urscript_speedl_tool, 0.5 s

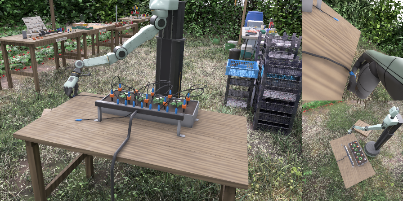R -575 764 1872, -2 100 -5, -37 -5 -93, 0, tips 22 41 128, 25 66 131, 8 54 76, -13 52 67. Base. Camera 1507, 1 38 93, 100 -3 0

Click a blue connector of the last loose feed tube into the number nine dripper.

speedl(in_tool([0.001, 0.000, 0.015, 0.00, 0.00, 0.00]), a=5)
rq_move(255)
set_thumb([0.005, 0.032, -0.022])
set_index([0.008, -0.030, -0.026])
set_middle([0.000, -0.002, 0.001])
set_ring([0.000, -0.002, 0.002])
set_base([0.000, 0.000, 0.000])
